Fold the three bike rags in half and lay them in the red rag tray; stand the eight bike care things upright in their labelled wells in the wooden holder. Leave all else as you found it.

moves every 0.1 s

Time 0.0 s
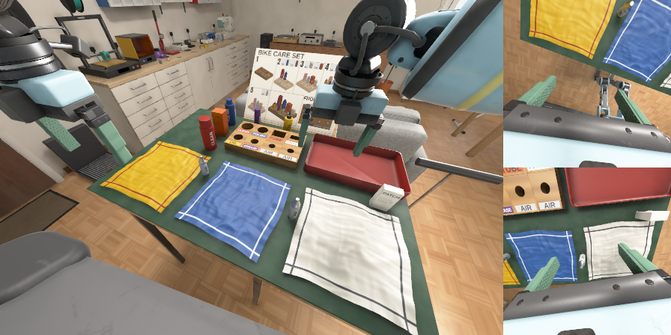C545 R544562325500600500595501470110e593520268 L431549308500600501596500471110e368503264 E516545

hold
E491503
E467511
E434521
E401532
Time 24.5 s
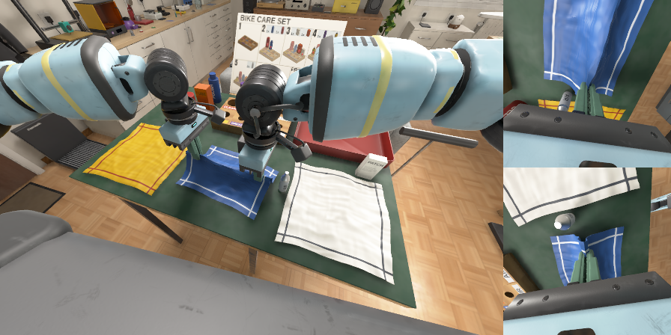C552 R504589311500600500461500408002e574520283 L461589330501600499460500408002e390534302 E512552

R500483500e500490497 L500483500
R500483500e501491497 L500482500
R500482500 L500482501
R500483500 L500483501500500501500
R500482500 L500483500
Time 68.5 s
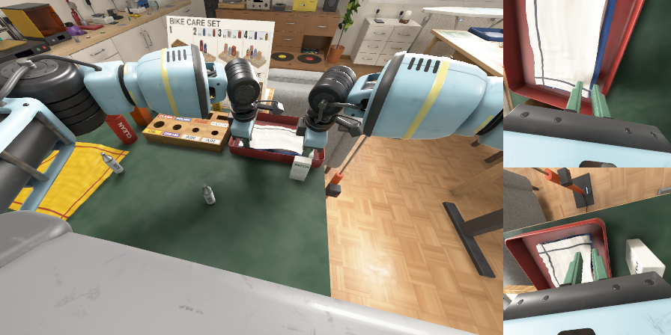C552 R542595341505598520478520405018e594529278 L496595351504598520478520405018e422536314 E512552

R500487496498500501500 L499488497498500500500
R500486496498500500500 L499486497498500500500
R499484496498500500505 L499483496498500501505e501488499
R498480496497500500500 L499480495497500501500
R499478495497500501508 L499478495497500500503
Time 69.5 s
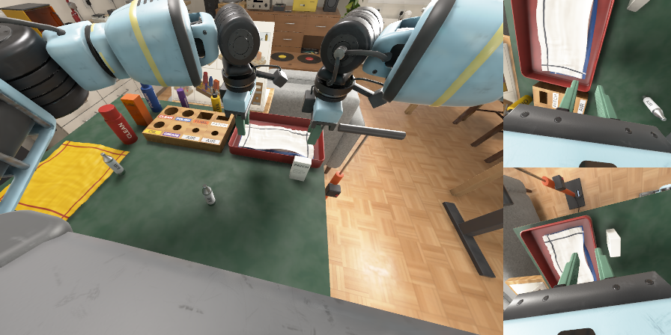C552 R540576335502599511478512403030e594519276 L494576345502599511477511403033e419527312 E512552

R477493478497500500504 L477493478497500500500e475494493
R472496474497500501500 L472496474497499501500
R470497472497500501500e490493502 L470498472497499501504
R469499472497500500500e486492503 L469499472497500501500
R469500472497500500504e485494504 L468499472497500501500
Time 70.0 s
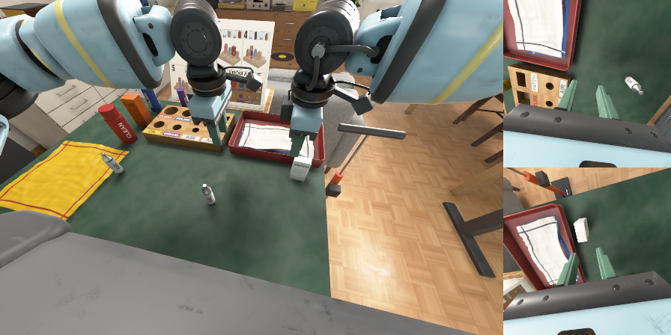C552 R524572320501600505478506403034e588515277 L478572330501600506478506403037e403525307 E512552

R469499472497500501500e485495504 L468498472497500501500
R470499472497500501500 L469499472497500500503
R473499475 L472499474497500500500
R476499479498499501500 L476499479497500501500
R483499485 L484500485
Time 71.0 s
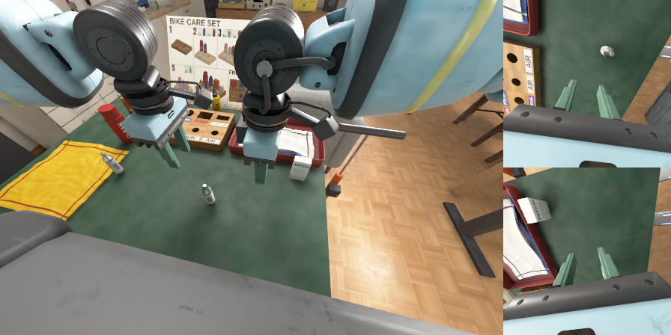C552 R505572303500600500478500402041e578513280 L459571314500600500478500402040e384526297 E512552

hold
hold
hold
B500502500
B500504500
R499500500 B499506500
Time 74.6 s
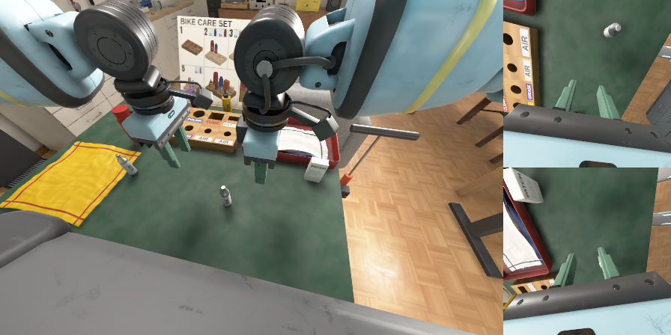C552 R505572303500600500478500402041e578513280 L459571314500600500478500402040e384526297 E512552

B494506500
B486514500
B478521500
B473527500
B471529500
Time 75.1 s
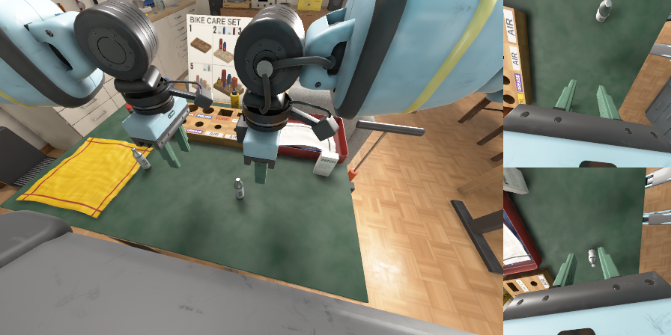C552 R505572303500600500478500402041e576513278 L459571314500600500478500402040e382526295 E512552

B471528500
B475525501
B481519501
B489511500
B496504499
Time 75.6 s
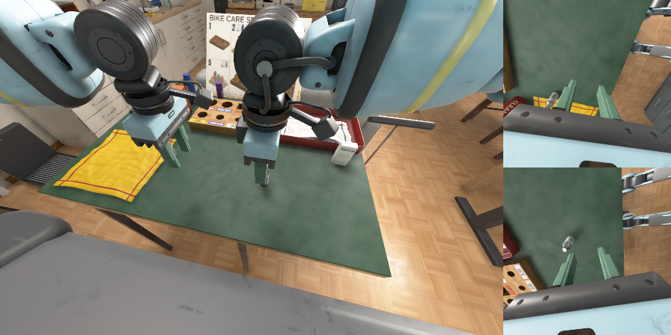C552 R506572303500600500478500402041e579513280 L459571314501600500478500402040e385526297 E512552

B501502500
B502505500
B501509500
B501514500
B501517501
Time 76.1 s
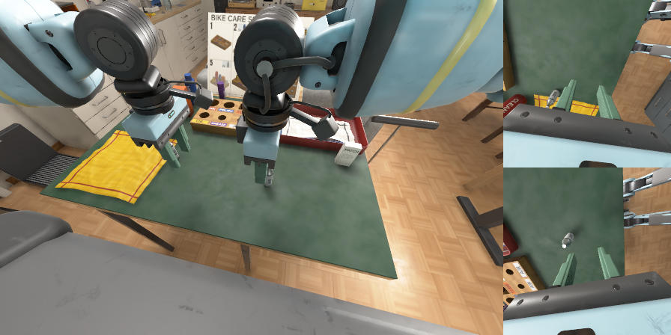C552 R505572303500600500478500402041e578513280 L459571314500600500478500402040e384526297 E512552

B502520500
B502523500
B503525500
B503527500
B503530500
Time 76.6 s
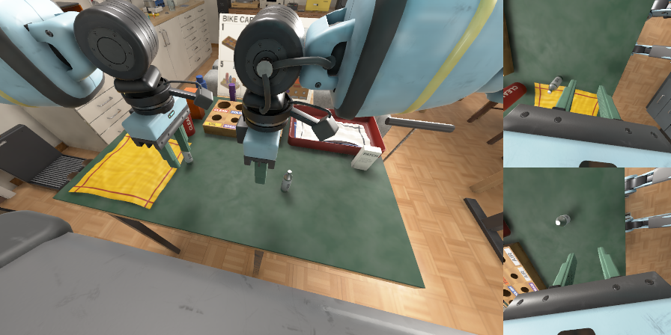C552 R505572303500600500478500402041e576513280 L459571314500600500478500402040e383526297 E512552

B503532500
B503534501
B503536501
B504537500
B504537500
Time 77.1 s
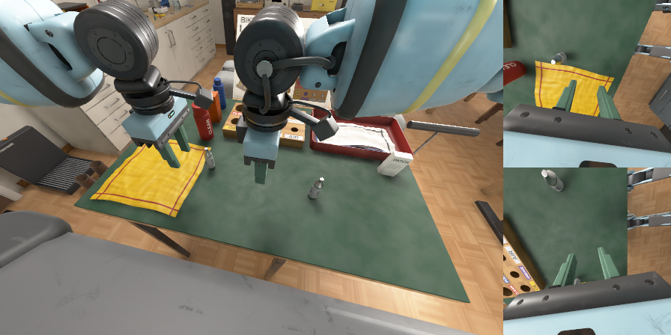C552 R505572303500600500478500402041e576513280 L459571314500600500478500402040e382526298 E512552

B504537500
B504538500
B504538500
B504538501
B504537501
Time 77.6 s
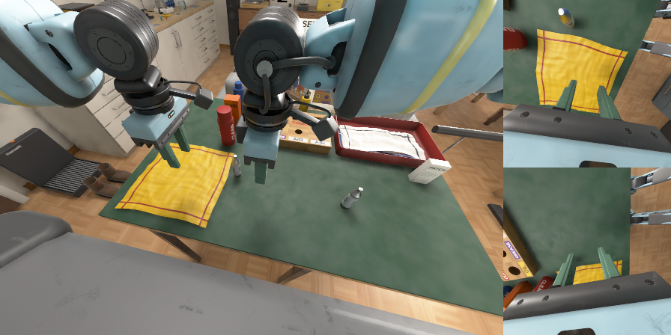C552 R505572303500600500478500402041e578513280 L459571314500600500478500402040e385526297 E512552

B504536500
B503534500
B503533500
B503531500
B503529500
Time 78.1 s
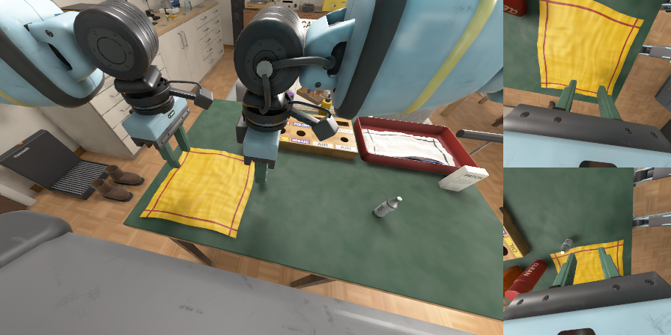C552 R505572303500600500478500402041e578513280 L459571314500600500478500402040e385526297 E512552

B503526501
B503523501
B502521500
B501518500
B501514500
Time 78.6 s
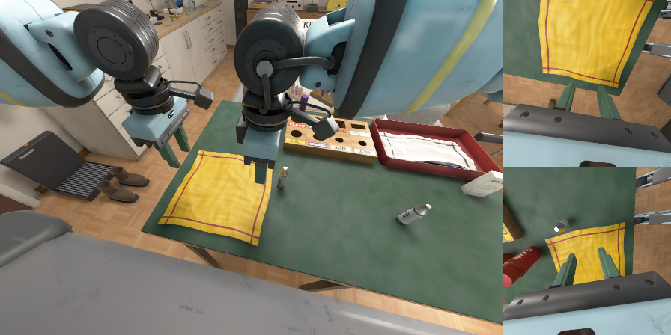C552 R505572303500600500478500402041e578513279 L459571314500600500478500402040e385526297 E512552

B501511500
B501508500
hold
hold
hold
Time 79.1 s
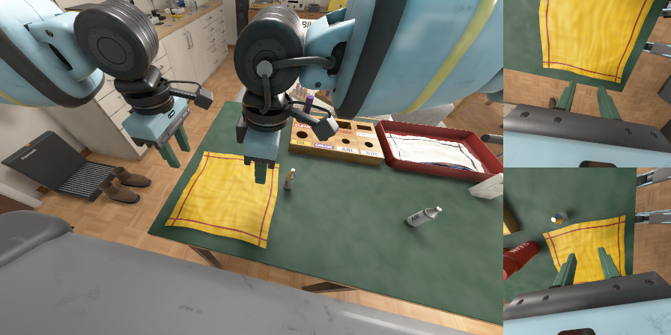C552 R505572303500600500478500402041e578513279 L459571314500600500478500402040e385526297 E512552

hold
hold
hold
hold
hold
R500503500 L501503500
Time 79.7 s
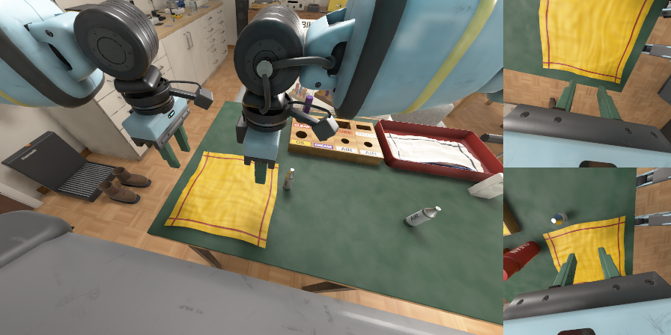C552 R505572303500600500478500402041e578513280 L459571314500600500478500402040e384526297 E512552

R500506501 L501506501
R501511502 L502512502
R501516503 L503516502
R502521503 L504520502
R501522503 L505523502
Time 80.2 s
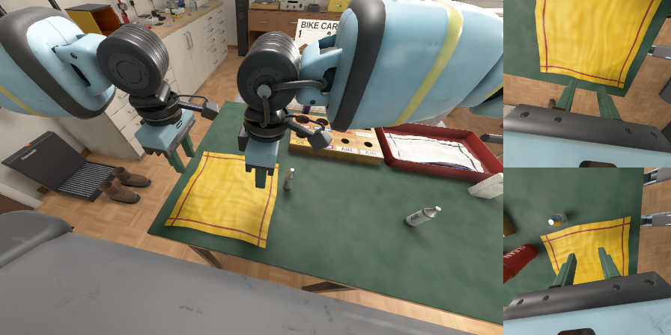C552 R506577304500600500478500402041e578517281 L460577315500600500478500402040e385529298 E512552

R501522503 L504523502
R501521502 L502520502
R500519500 L501518500
R500517500 L501517499
R500517500 L500517500e501505501
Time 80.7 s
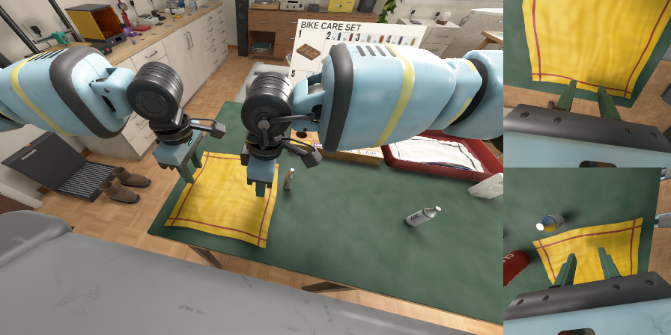C552 R506589305500600500478500402041e578523283 L462589315500600500478500402040e386534300 E512552

R500517500e499506502 L500517500e501504501
R500516500 L500516500e499505500
R500515500 L500516500
R500516499500501500500 L499516500
R500515500 L500514500
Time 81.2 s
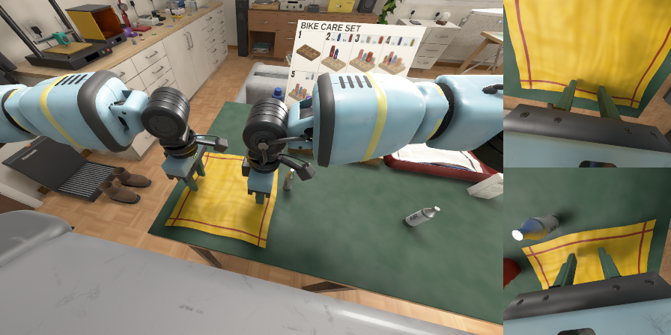C552 R506600305500600500478500403041e577527284 L462600316500600500478500402040e387538300 E512552

R500511500 L500510500
R500508500 L500508500
R500505500 L500505500
R500503500 L500503500
R500502500 L500502500
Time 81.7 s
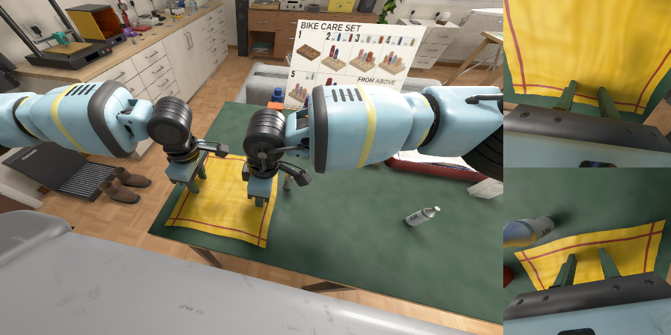C552 R506604305500600500477500403041e577529284 L462603316500600500478500402039e387540300 E512552

R500502500
R500501500500500500497
R500501500500500500496
hold
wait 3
R500501500500500500497 L500502500500500500495
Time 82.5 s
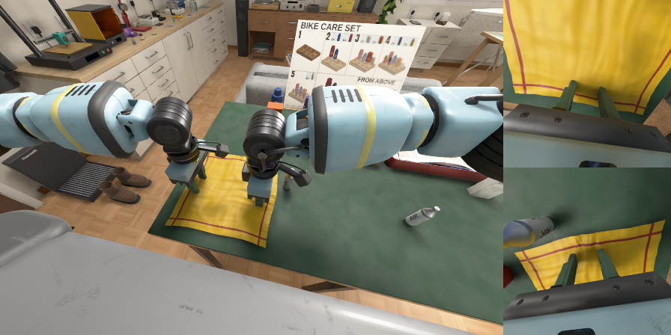C552 R506604305500600500477500403038e577529284 L462603316500600500478500402040e387540300 E512552

hold
hold
hold
R500501501500500500494 L500502499499500500494
hold
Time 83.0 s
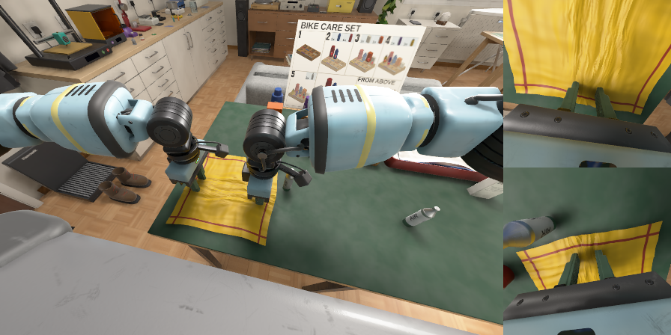C552 R506604305500600500477500403030e577529284 L462603316500600500478500402030e387540300 E512552

hold
hold
R500501500500500500495 L500502500500500500494
hold
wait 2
R500501500500500500494 L499502499499500500495
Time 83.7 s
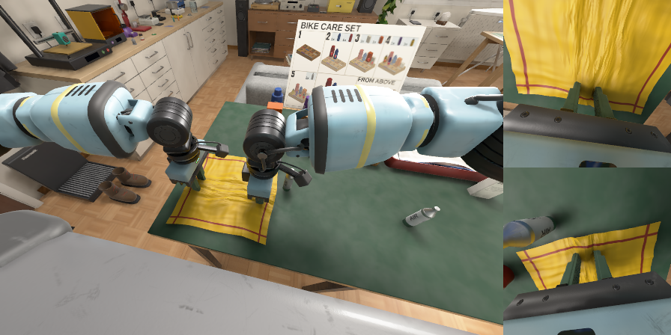C552 R506604305500600500477500403020e577529284 L462603316500600500478500402021e387540300 E512552

hold
hold
hold
R501502501500500500495 L500502500500500501494
hold
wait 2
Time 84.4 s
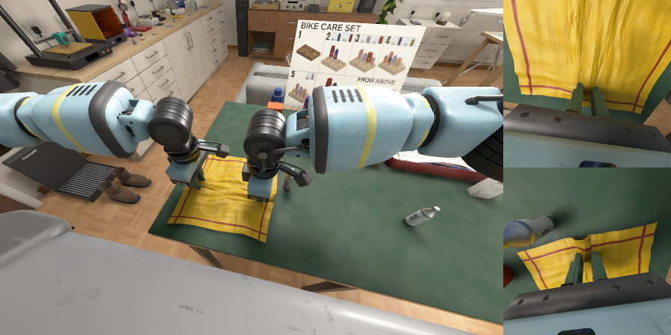C552 R506604306500600500478500403016e577529284 L462603316500600501478500402015e387540301 E512552

R500501500500500500494 L499502499499500500495
hold
hold
hold
R501501501500500500497 L500502500500500500496
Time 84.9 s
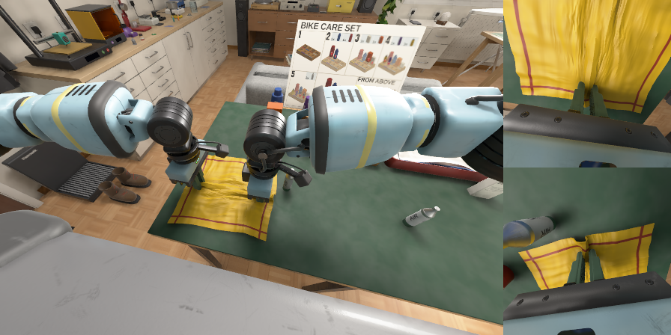C552 R506604305500600500478500403010e577529284 L462603316500600500478500402011e387540301 E512552

R501501501500500500505
hold
hold
R500502500500500500495 L499502499499500500495
hold
hold
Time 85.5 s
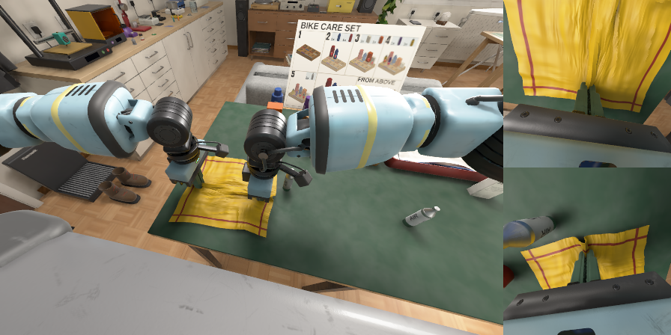C552 R506604306499600500478500402002e577530284 L462603316500600500478500402002e387540300 E512552

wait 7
R501500500
R501498501500500499510
R501497503
R501497504500500500515
R501498505
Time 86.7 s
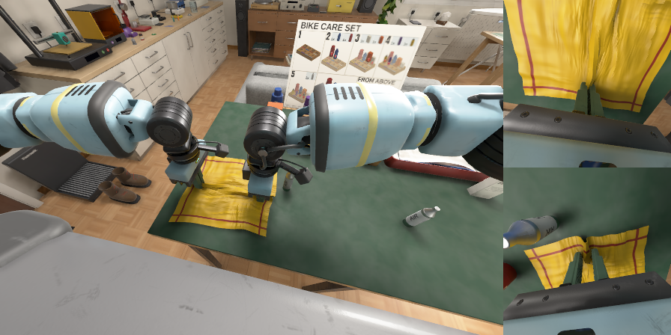C552 R506603306500600500478500402022e577529284 L462603316500600500478500402002e387540300 E512552

R501499506
R500501504
R500502502
R500503501
R500503500
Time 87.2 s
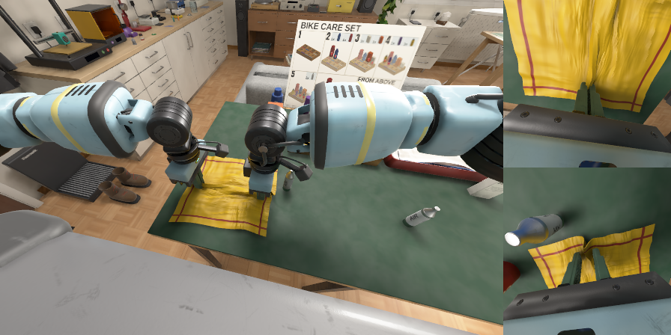C552 R507603308500600500478500402022e577530284 L462603316500600500478500402002e387540300 E512552

R500503500
R500502500
hold
R500502500500500500495
R500502499
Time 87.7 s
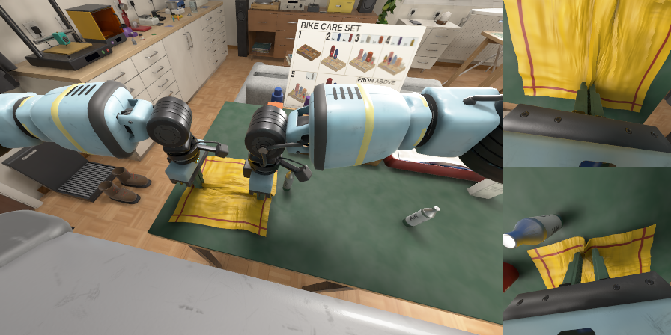C552 R507604308500600500478500402018e577530284 L462603316500600500478500402002e387540300 E512552

R500501498500500500493
hold
R500502499500500500496
R499502498
R499502498500500500497
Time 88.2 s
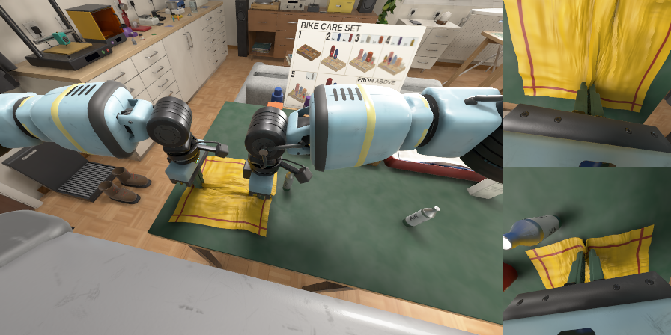C552 R507604307500600500478500402010e577530284 L462603316500600500478500402002e387540300 E512552

R499502497
R500502498
R500502497
R499502497499500500495
hold
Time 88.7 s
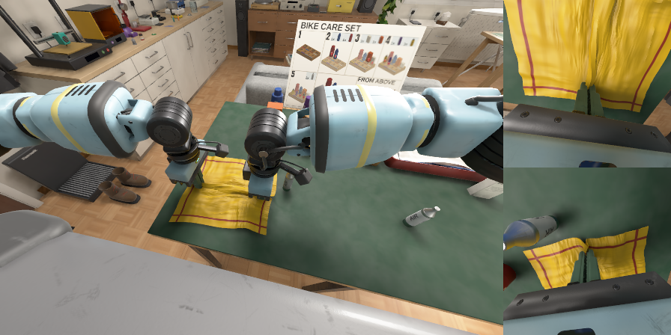C552 R506604306500600500478500402002e577530284 L462603316500600500478500402002e387540300 E512552

hold
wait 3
R500500498 L499501500
R500498498 L499499500
R500495500 L499495499
R500492500 L500492500
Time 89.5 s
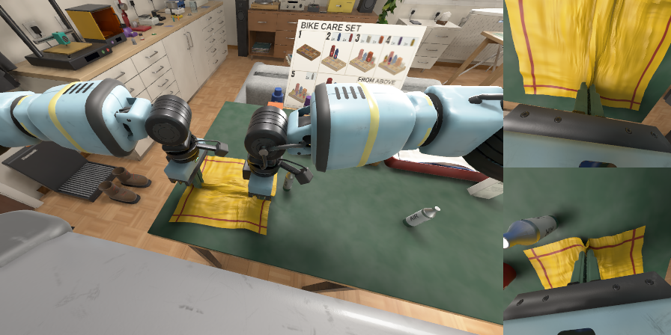C552 R506602306500600500478500402002e578529284 L462602315500600500478500402002e387540300 E512552

R500489500 L500489500
R500486500 L500486500
R500484500 L500484500
R500483500 L500483500
R500482500 L500482501
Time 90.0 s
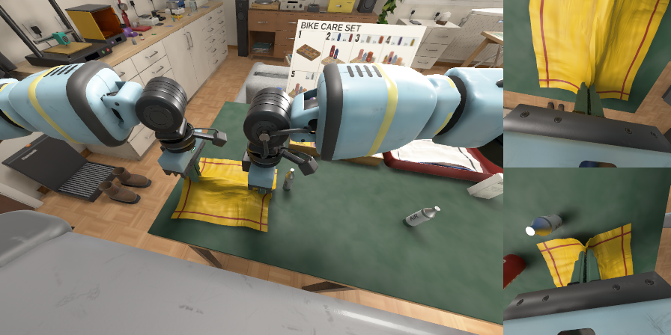C552 R506594306500600500478500402002e578525283 L462594316500600500478500402002e386537300 E512552

R500482501 L500483500e499490499
R500483500 L500483500e500488499
R500482500500500499500 L500482500
R500482501 L500482500
R500484500 L500484500
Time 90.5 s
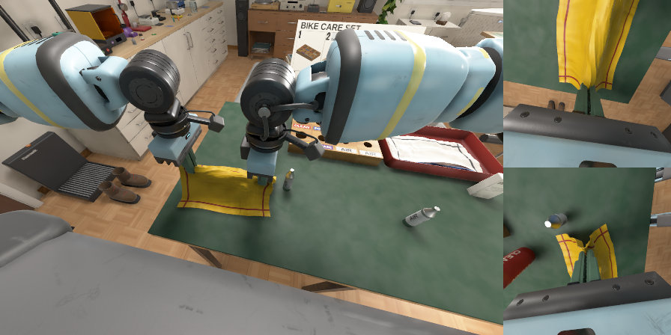C552 R506584306500600500478500402002e578520282 L462584315500600500478500402002e386532299 E512552

R500482500 L500483501
R501482500 L500482501
R501482501 L500482500
R500481501 L500482500501500501500
R500480500501500500500e499486495 L500480501
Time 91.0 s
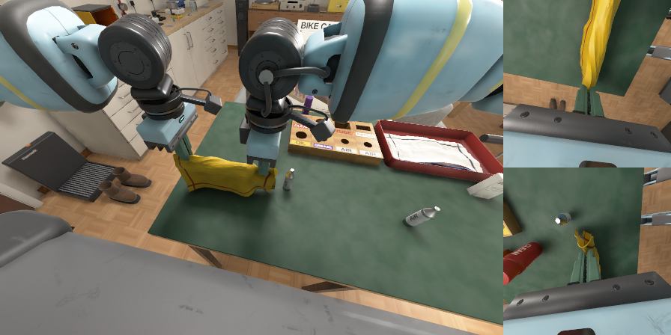C552 R506574306500600500478500402002e578516281 L462574316500600500478500402002e387528299 E512552

R500479500 L500478500e500489498
R500477500501500500500 L500477500501500500500e501488498
R500475501 L501476501e501487498
R502476501501500499500 L502476501501500500500
R504476501502500499500 L503476502502500499500
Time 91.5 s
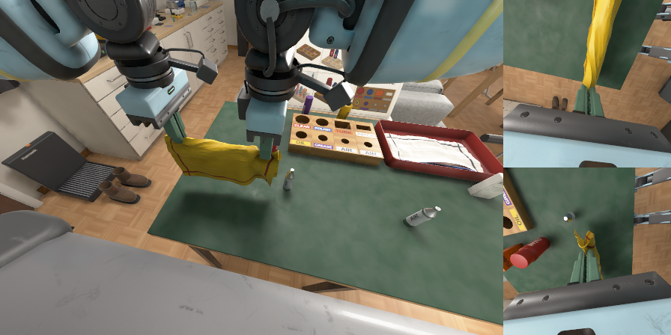C552 R507562306500600502478502402002e578508278 L462562316500600502478502403002e388521298 E512552

R506476502503500499500 L506476502503500499500
R508476503 L508476503
R510479503502500500500 L510479503502500500500
R511482503503500500500 L511482504503500500500
R510486503502500499500 L511485503
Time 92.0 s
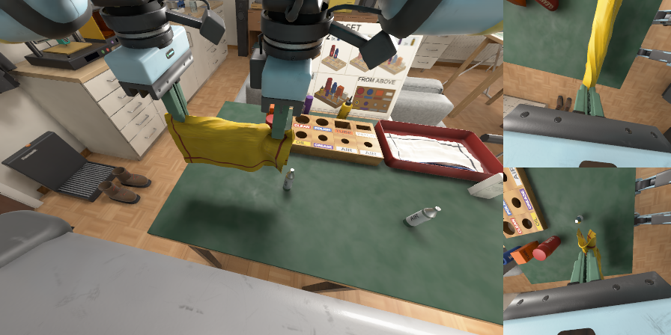C552 R512549308501600507478507403002e581503274 L467548317501600507478507403002e393515300 E512552

R509488503502500499500 L509489502502500499500
R506492502 L506493502
R503496501 L503495502
hold
hold
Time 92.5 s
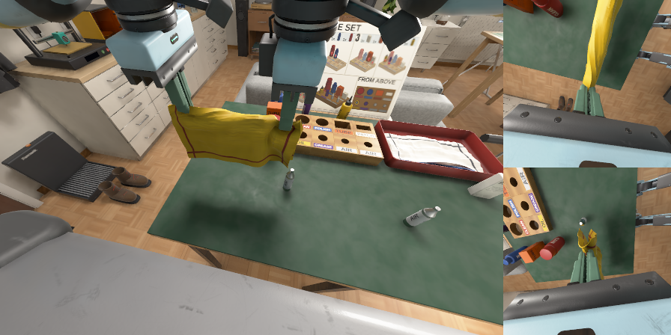C552 R514546308502600508478509403002e582501273 L470545318502600508478508403002e396513300 E512552

R500500500
hold
hold
hold
hold
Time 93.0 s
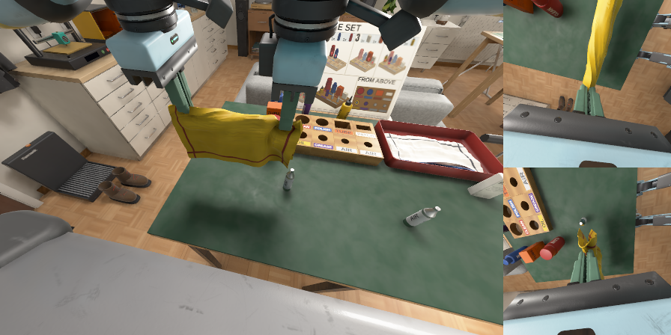C552 R514545308502600508478509403002e582501273 L470545318502600508478508403002e396513300 E512552

hold
hold
hold
hold
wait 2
B500499500
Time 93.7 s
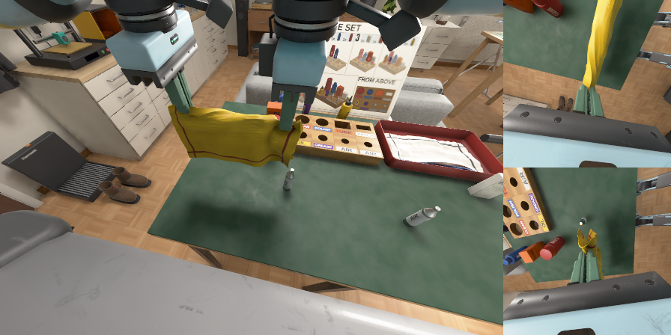C552 R514546308502600508478509403002e582501273 L470545318502600508478508403002e396513300 E512552

B500496500
B499493500
B499489500
B499486500
B498483500
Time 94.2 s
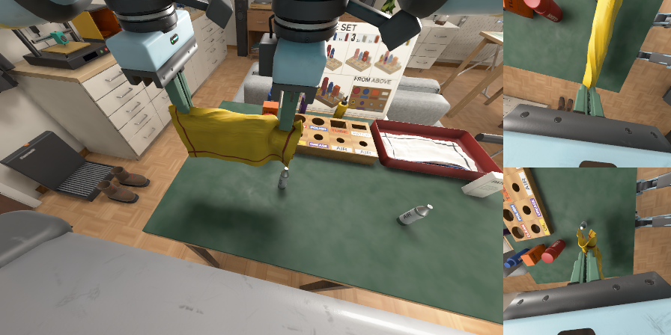C552 R514546308502600508478509403002e582501273 L470545318502600508478508403002e396513300 E512552

R501500500 B498480499
B498476499
B497474500
B497472500
B497469499
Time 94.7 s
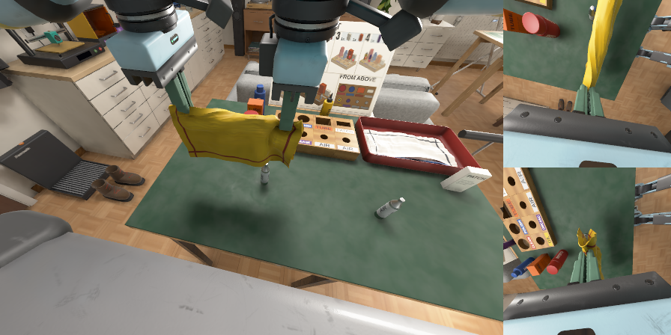C552 R514546308502600508478509403002e584501272 L470545318502600508478508403002e397513300 E512552

B497467499
B497465499
B496464500
B496463500
B496463499
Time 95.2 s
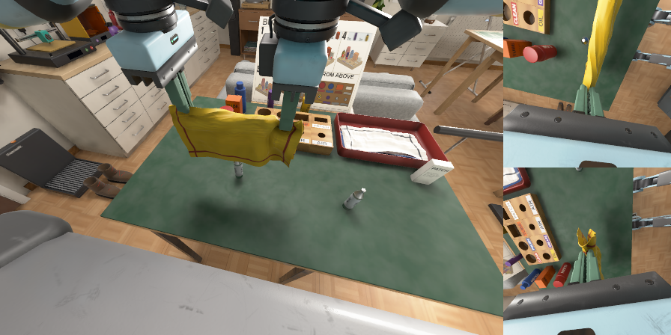C552 R514546308502600508478508403002e584501272 L470545318502600508478508403002e398513300 E512552

B497462499
B497462499
B496462499
B496462499
B496463500
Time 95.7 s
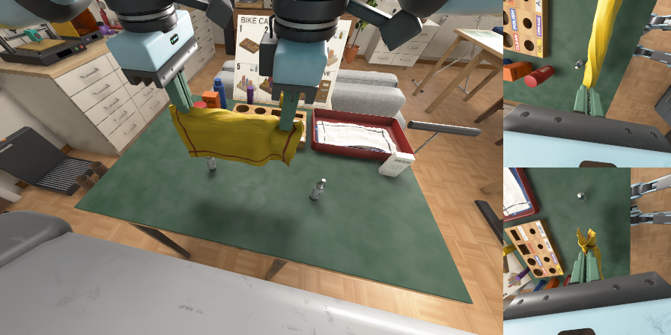C552 R514546308502600508478509403002e582501273 L470545318502600508478508403002e396513300 E512552

B497465500
B497467500
B497468499
B497470499
B497472499
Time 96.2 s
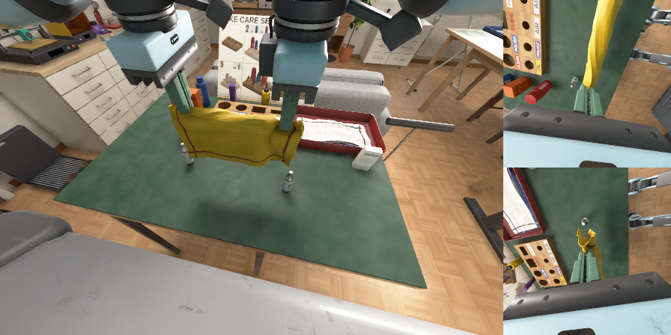C552 R514546308502600508478509403002e584501272 L470545318502600508478508403002e398513300 E512552

B497475500
B498478500
B498481500
B499484500
B499487500
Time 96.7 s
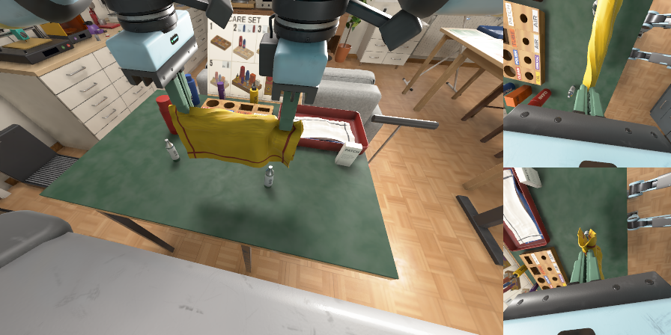C552 R514546308502600508478509403002e583501272 L469545318502600508478508403002e397513300 E512552

B499491499
B499494499
hold
B502496501
B506491500
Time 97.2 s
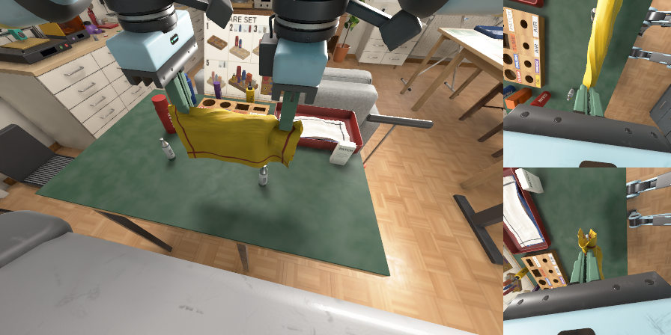C552 R514545308502600508478509403002e583501273 L470545318502600508478508403002e396513301 E512552

B510484500
B513478500
B516473500
B518469499
B520467500
